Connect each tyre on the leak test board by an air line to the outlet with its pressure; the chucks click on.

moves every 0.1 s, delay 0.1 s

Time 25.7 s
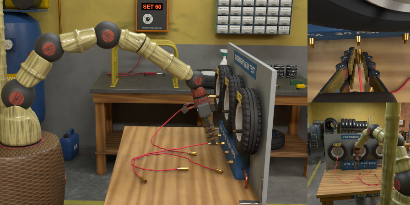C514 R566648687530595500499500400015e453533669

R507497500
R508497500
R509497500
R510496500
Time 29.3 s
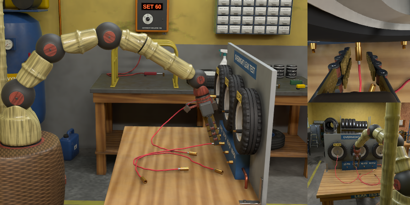C514 R568646687531595500498500400038e454534668

R460487493500512498500
R456496491500515499500
R458503491500515500500
R463508491500514502500
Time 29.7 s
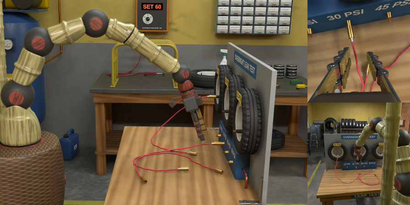C514 R551642684533594494481501402038e442522668

R470511491500512502500
R483513493500509502500
R495514496500506502500
R500509499
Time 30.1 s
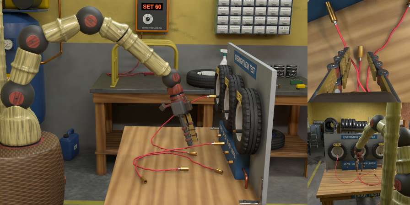C514 R541647681530595489466500406038e436519668

R499503499500501501500
hold
R499496499
hold
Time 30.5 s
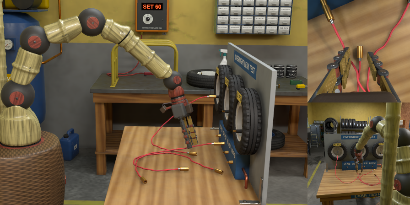C514 R541649681528595489464500407038e438521668

R500499500500500500487
R502499498
R505498495500501500500
R508498493
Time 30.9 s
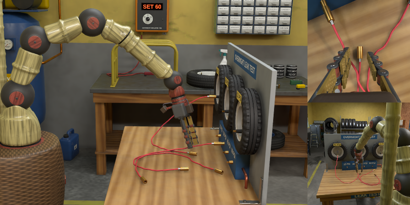C514 R542649680528595489464500407037e438521668

R509499493501501500500
R506502494500501500500
R503505497500501499500
R499509500500501499500
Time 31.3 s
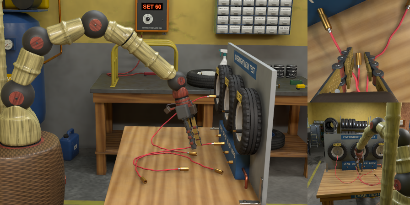C514 R545650678528595489462500407025e441523667

R496512501
R495513502
R494511502500500500475
R495507501
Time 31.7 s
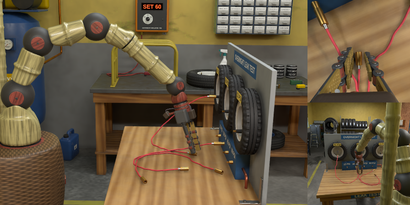C514 R544656679528595488462500408025e442525668

R497503501
hold
R499499500
hold
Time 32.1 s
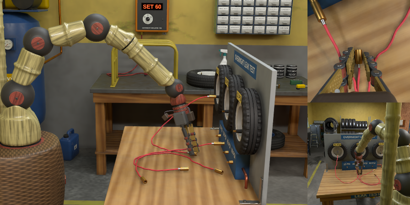C514 R543657679528595488462500408016e442526669

hold
hold
hold
R499487499500498500500
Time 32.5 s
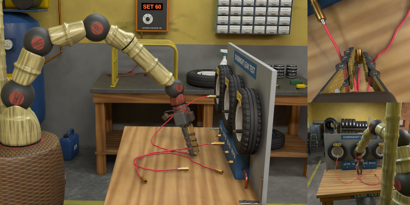C514 R543657679528595488462500408015e442526669

R501475496500495499500
R509470485500490498500
R516477473499486499500
R523488465499484499500
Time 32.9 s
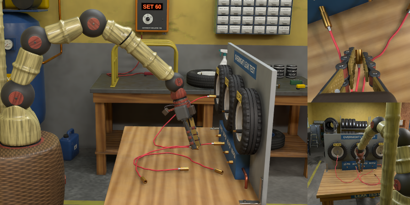C514 R545649675531595491472500404015e440522666

R526497463500484499500
R525501469500486499500
R524500478500488499500
R520499488499492499500
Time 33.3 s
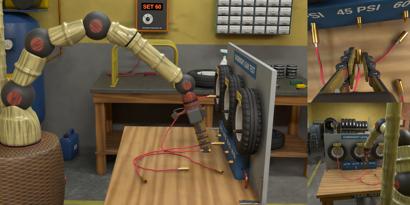C514 R556648661533595499493501400015e445524657

R516499496
R508498500
R502498501
hold
